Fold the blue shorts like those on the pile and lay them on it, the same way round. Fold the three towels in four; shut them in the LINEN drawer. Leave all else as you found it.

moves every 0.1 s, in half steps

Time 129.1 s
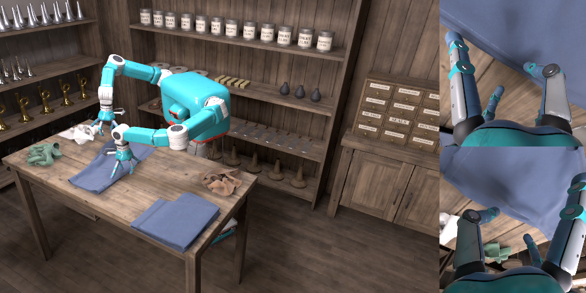C530 R356703635491599492465489407056t500465623i596500608m500535623r404500608e355634710 L390731589500600500416500554051t500533623i590500614m500469623r409500613e460672570

R487502501502504496500t500512497i497500503m500482495r503500503 L505462506500470500500t500499500
R486504502503504494500t500503499i500500501m500496499r500500501 L508476509500466500500
R484506504504506496500t500513497i497500503m500484496r503500503 L508484509500466500500
R486506502504506496500t500498501i501500499m500504502r499500499 L508488509500464500500
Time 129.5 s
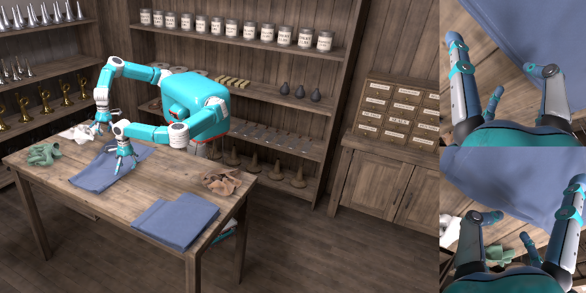C530 R353704635494600495461493408037t500473621i594500610m500524620r406500610e354637709 L391726591500600500405500532050t500532623i590500614m500468623r409500613e461670569

R486506500503504497500t500497502m500505502 L508490509500464500500
R486506500503504497500 L507488510500464500500
R486508500503504497500r498500498 L507488510500464500500
R486510500503504497500 L510490510500464500500
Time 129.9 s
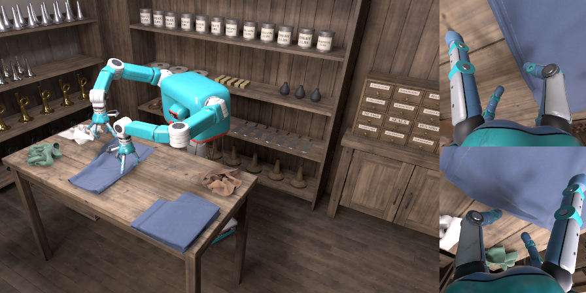C530 R349706635497600497458496409049t500468623i595500610m500531623r405500610e354639708 L393725593500600500400500505050t500532623i590500614m500468623r409500613e462669569

R486510500503504497500 L510490510500464500500
R490512498503504497500r497500498 L508488509500464500500
R492514497503504497500 L508488509500464500500
R492514497r498500498e503510489 L510488510500464500500
